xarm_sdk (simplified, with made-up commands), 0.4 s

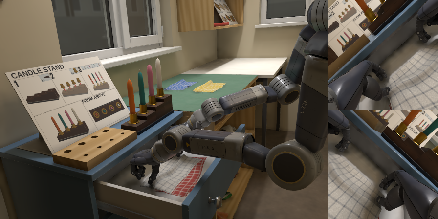R 586 -69 649, 22 2 -97, 97 9 22, 25, tips 15 27 125, 23 67 126, 6 67 126, -10 40 65, -22 40 57. L 597 135 649, 22 -5 -98, -95 21 -22, 26, tips 15 -26 125, 23 -67 125, 6 -67 126, -10 -41 64, -22 -40 57. Base. Camera 165 812 1121, 43 -85 -29, -90 -43 -8
right.set_servo_cartesian([585.5, -68.7, 648.7, 167.1, -0.1, 95.4])
right.set_gripper_position(223)
right.move_thumb(14.9, 26.8, 124.6)
right.move_index(23.4, 66.9, 125.7)
right.move_middle(6.3, 67.0, 125.6)
right.move_ring(-9.8, 40.2, 65.3)
right.move_little(-21.8, 40.2, 57.1)
left.set_servo_cartesian([597.5, 135.3, 649.2, -167.2, -0.1, -102.4])
left.set_gripper_position(227)
left.move_thumb(14.7, -26.4, 124.7)
left.move_index(23.3, -66.8, 125.5)
left.move_middle(6.3, -67.1, 125.6)
left.move_ring(-9.7, -41.1, 63.7)
left.move_little(-21.9, -40.2, 57.0)
base.move(0.0, 0.0, 0.0)

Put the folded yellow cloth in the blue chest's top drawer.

right.set_servo_cartesian([584.2, -68.6, 665.3, 167.1, -0.1, 95.5])
right.set_gripper_position(211)
right.move_thumb(14.9, 27.6, 124.6)
right.move_index(23.4, 65.9, 125.7)
right.move_middle(6.3, 66.9, 125.9)
right.move_ring(-9.8, 40.6, 65.9)
right.move_little(-21.5, 40.0, 58.2)
left.set_servo_cartesian([596.1, 135.2, 665.4, -167.2, -0.1, -102.5])
left.set_gripper_position(216)
left.move_thumb(14.7, -27.4, 124.7)
left.move_index(23.2, -66.9, 125.4)
left.move_middle(6.4, -66.2, 125.4)
left.move_ring(-9.7, -40.1, 65.8)
left.move_little(-21.2, -40.1, 57.9)
